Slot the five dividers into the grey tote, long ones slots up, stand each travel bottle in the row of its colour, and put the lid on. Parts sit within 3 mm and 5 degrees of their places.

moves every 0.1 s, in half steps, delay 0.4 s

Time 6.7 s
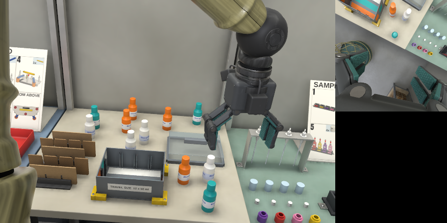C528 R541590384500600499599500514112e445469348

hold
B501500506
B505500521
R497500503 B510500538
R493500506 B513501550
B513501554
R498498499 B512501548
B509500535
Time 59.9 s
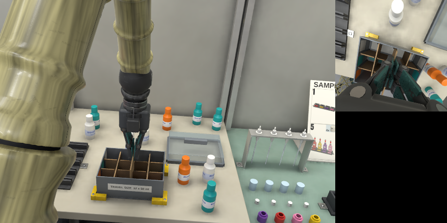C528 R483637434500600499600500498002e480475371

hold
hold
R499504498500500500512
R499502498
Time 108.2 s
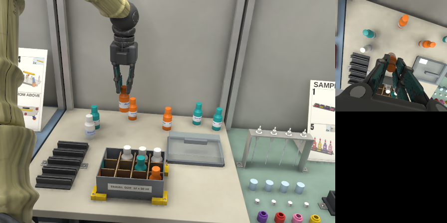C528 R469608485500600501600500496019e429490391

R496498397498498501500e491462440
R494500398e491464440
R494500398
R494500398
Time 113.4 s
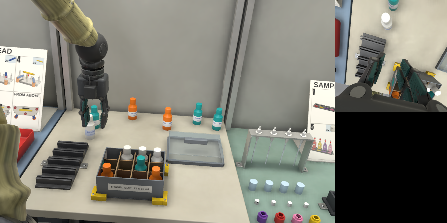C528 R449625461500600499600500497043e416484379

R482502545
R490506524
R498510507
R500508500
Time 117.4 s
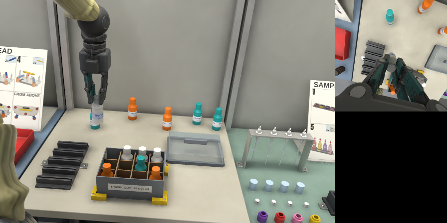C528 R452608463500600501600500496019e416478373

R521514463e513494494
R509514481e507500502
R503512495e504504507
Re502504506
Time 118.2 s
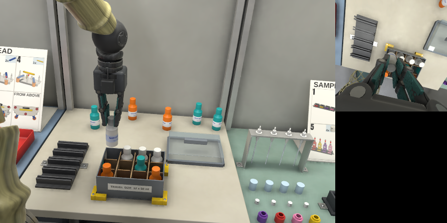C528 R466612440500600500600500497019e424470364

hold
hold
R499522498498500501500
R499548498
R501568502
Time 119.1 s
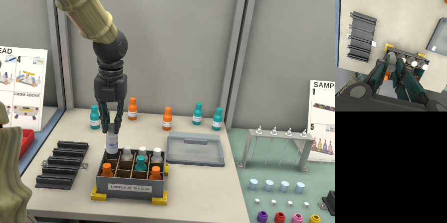C528 R466619440500600499600500497019e426472368

R500528500e509512518
Re505508509
R499502498
hold
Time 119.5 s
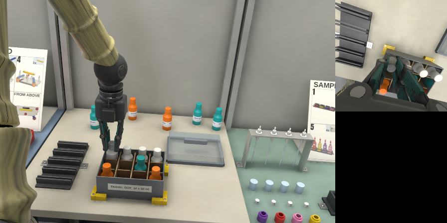C528 R466634440500600499600500497019e429478378

R500502500
R500502500500500500511
hold
hold
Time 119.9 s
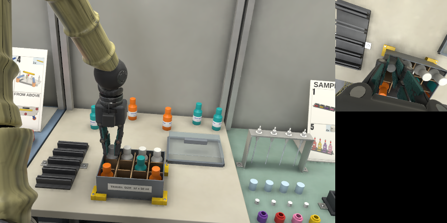C528 R466636440500600499600500497019e431480380

R500498500
hold
hold
hold
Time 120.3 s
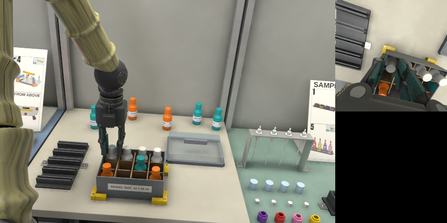C528 R466637440500600499600500497030e431480380

R500472500
R497444503
R487438527
R474450555500500500512e461506495
R467476580e462526521
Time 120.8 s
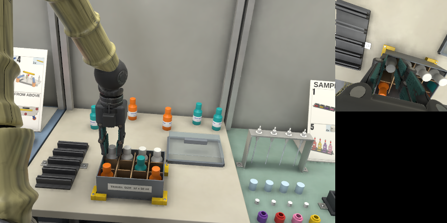C528 R466636440500600499600500497030e431480380

R461498595e470540540
R461504596e476546546
R461504596e478548546
R459504597e482550545
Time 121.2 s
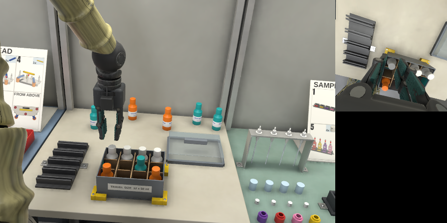C528 R463624446500600500600500497031e425477375

R457506598e484550544
R459506597e486552546
R461504595e490552545
R465504587e493550540
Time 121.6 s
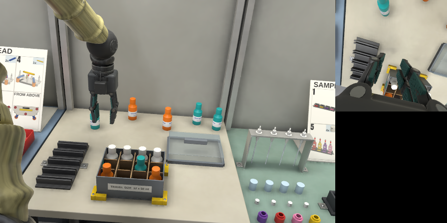C528 R456624464500600499600500497042e419487384

R470504575
R475504559502502501500
R482504540
R492506521
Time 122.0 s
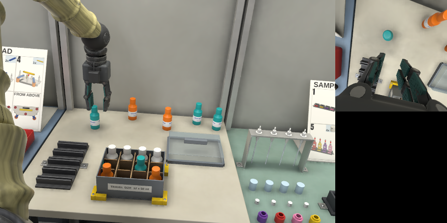C528 R447625486500600498600500497042e415499395

R498508507
R499506498
R499502498
hold
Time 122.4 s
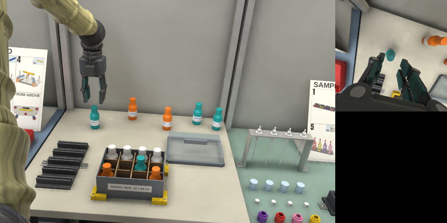C528 R441627502500600499600500496042e415508401

hold
hold
hold
hold
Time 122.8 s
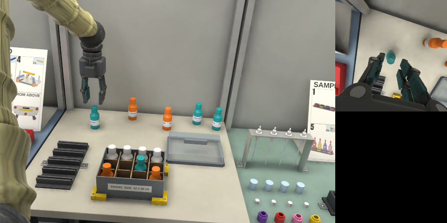C528 R440628503499600499600501496042e415509402

R500514500
R498530501502500499500
R498538501
R498534501
R498524501
R498516501
R498510499
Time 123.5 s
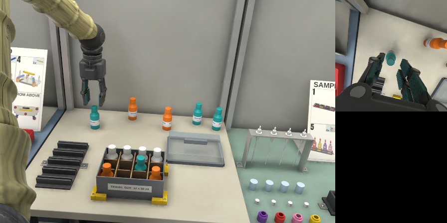C528 R440630503499600500600501496042e415510403

hold
hold
R500498500501500498460
R500498500499500498460
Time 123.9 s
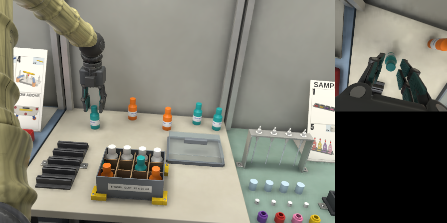C528 R440637503500600500600500496042e416513405

R500500500500500500460
R500500500
hold
R498498499500500500470
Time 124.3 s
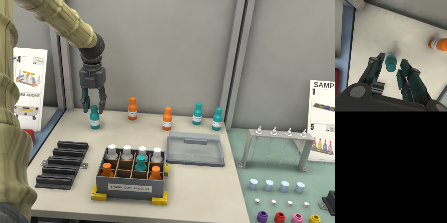C528 R440638503500600501600500496042e415513405

hold
hold
hold
hold
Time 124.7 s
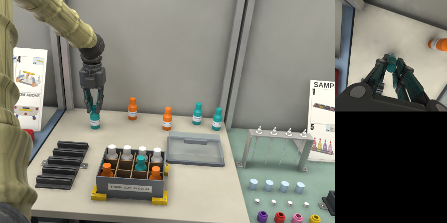C528 R440638503500600501600500496019e415513405

R500470500e493490490
R500438500
R499410498
R502396493
R507400479e497448459
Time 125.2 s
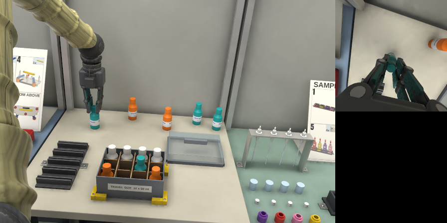C528 R440638503500600500600500496019e415513405

R512414461
R522448433
R532480408
R535496398498498501500e501444444
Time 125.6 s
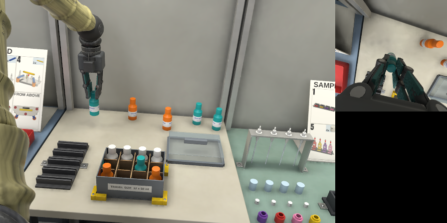C528 R440620503500600501600500496019e415505399

R537500398e501450446
R535500396
R535500396
R537500396
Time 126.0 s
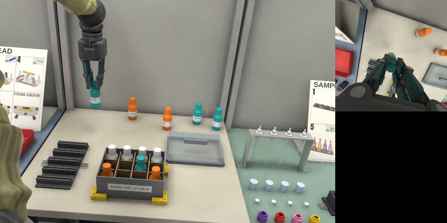C528 R445608489500600501600500496019e415491387

R537500396e510458447
R535500396e507462446
R533500399e514464446
R531502406498498499500e517468451
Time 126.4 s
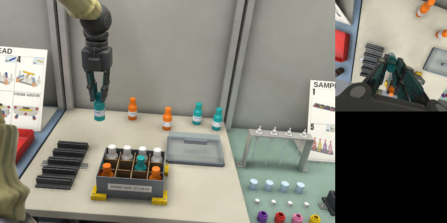C528 R453608466500600501600500497019e416480374

R528504417e516474460
R522510438e512482476
R515514458e509492489
R508514479e506500500
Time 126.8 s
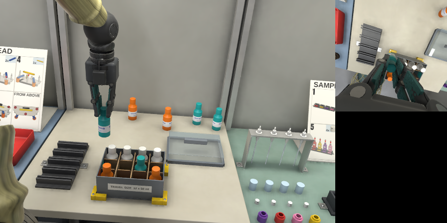C528 R460608444500600501600500497019e420471362

R502512493e504502507
R500508500e502502508
R498502501e501502502
Re499500498
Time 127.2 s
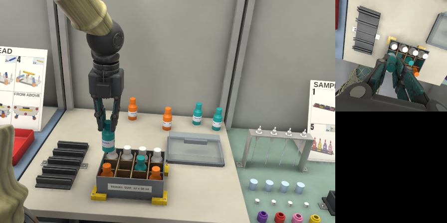C528 R465610429500600500600500498019e423466356

hold
hold
hold
hold
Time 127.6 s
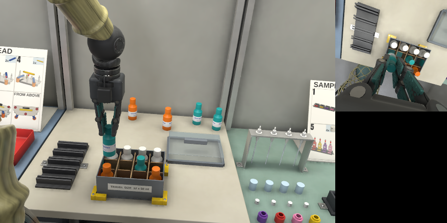C528 R466612429500600500600500498019e424467357

R499524498
R501550498502500499500
R502568501
R500572500e524526554
R498568499e521528552
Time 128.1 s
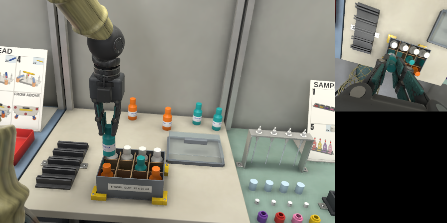C528 R466612429500600500600500498019e424466357

R498560499e523524545
R499544498e518520534
R501528498
R499512498
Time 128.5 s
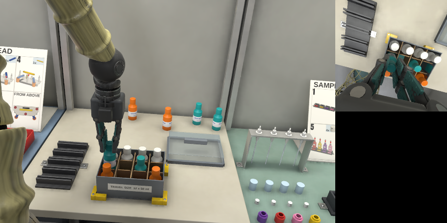C528 R466628428501600500600499498019e429471366

hold
hold
hold
R500500500500500500511
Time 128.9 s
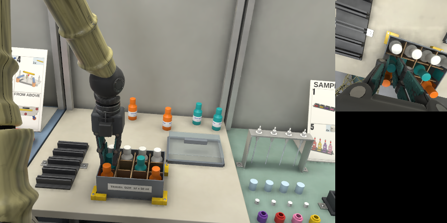C528 R466636428501600501600499498019e433475374

hold
hold
hold
hold
hold
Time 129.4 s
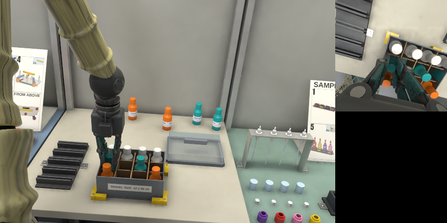C528 R466636428501600501600499498020e433475375

R498472501
R501446504
R513438523
R527448551500500500512
R541474578
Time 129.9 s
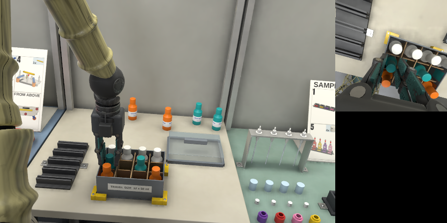C528 R466636428500600500600500498030e433475375

R549496590e519534553
R549504592500502500500e522540562
R549504590e528540561
R549504590e531542558
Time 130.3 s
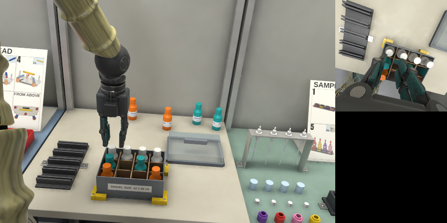C528 R470624436500600501600500498040e430472369

R551504591e532546555
R549504592e534546555
R547504591e534548555
R549502590e536552552
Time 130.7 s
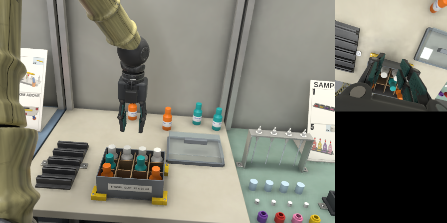C528 R481624456500600500600500497042e436480382

R549502590500502500500e538556552
R549504590e540560551
R547504591e540560547
R542504582e539558541
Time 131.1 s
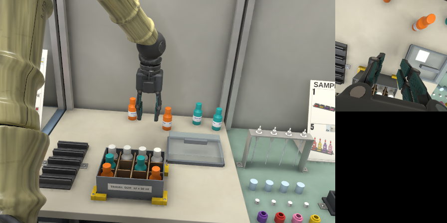C528 R492625477500600500600500497042e443491394

R537502571e535552534
R528502554e528542525
R519502538e520532519
R507504519e509518510
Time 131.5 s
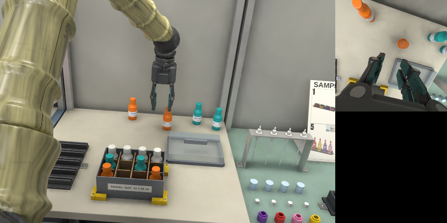C528 R503626497500600499600500496042e452504406

R501508504e503508503
Re501502502
hold
R498500501
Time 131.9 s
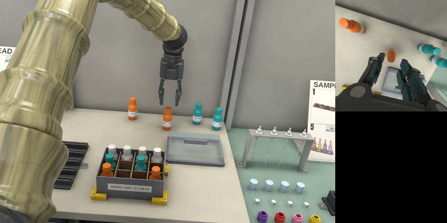C528 R509627508500600499600500496042e458514412

hold
hold
hold
hold
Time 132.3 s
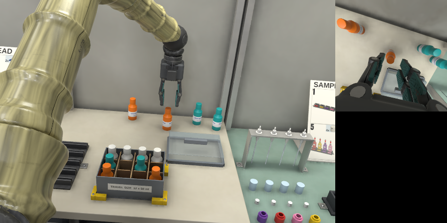C528 R509628508500600500600500496042e458516413

R499498498
hold
R499496498
hold
R498498499
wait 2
R498512501
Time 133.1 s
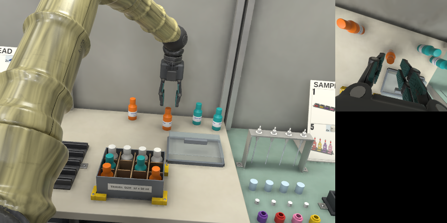C528 R509628508500600500600500496042e458515413

R496526501
R497534503
R497534503
R498526501
R498516501
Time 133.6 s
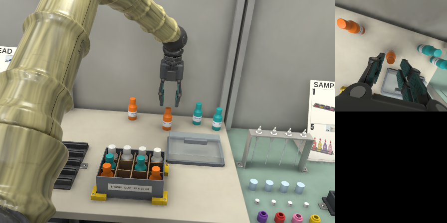C528 R509629508500600500600500496042e458516413

hold
hold
R498498499500500500460
R498500499500500500460
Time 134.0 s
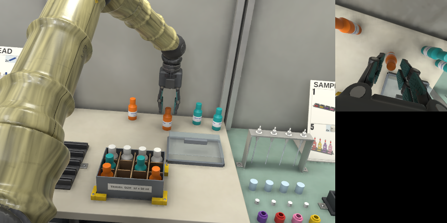C528 R508636509500600500600500496042e459520415

R498500499502500499460
hold
R500500500500500500500
R500500500
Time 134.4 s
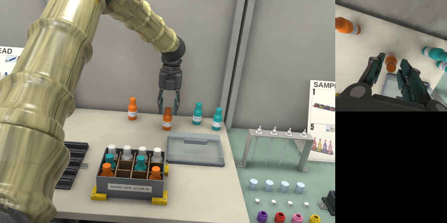C528 R508638509500600500600500496042e459521415

hold
hold
hold
hold
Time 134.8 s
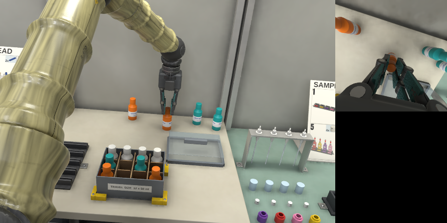C528 R508638509500600500600500496019e459520415

R499470498
R499436498
R498404499e490460478
R496392495e488454474
R493398477e486442465
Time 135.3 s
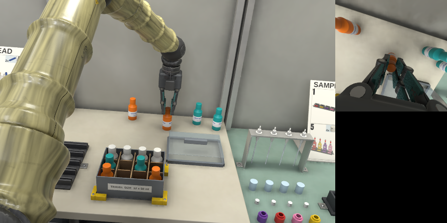C528 R508637509500600500600500496019e459520415

R491416455e481432456
R484450423e474428447
R478480400e469426442
R475496391e468430440
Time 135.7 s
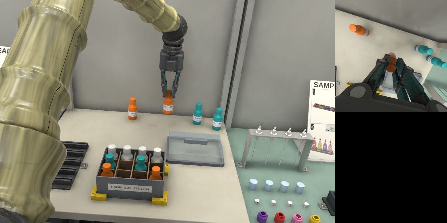C528 R508617508500600501600500496019e457511410

R477498390e470436440
R476502388e475442441
R475500391e477446440
R475500391498498501500e476450438
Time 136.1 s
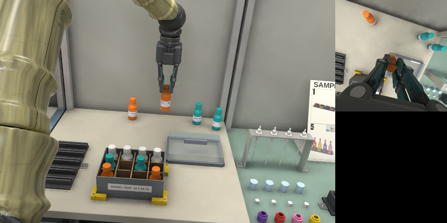C528 R504608490500600501600500496019e452495399

R474500389e480454437
R474500389e482454437
R477500390e482458437
R475500391e482462437
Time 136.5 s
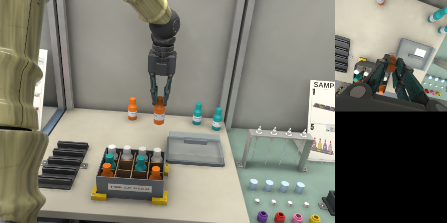C528 R499608466500600501600500496019e446481384

R475500393e482464437
R478500400498498501500e485468442
R480504410e490476449
R485510432e494486464
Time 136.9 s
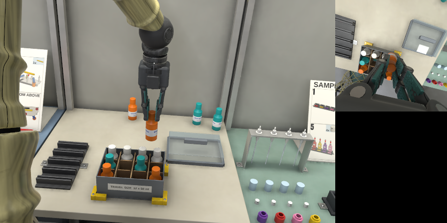C528 R494608442500600501600500497019e442471370

R489514455
R494516479
R498514494498500501500
hold
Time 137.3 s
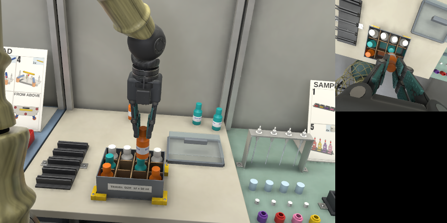C528 R489609421500600501600500498019e439463356

hold
hold
hold
hold
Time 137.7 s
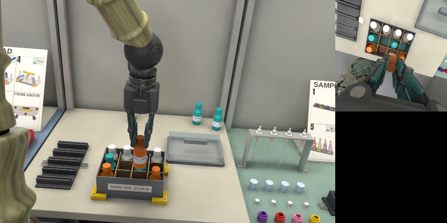C528 R488612417500600500600500498019e440463354

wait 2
R498524499
R498550501
R501570502
R502574499
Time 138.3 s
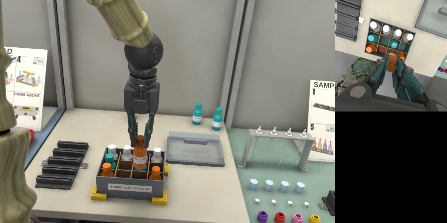C528 R488612417499600500600501498019e440463355

R499570498
R498560499
R499544498
R499528498
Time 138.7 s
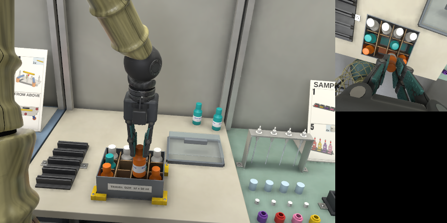C528 R488621417499600500600501498019e444466362

R499514498
hold
hold
R500504500498500501511
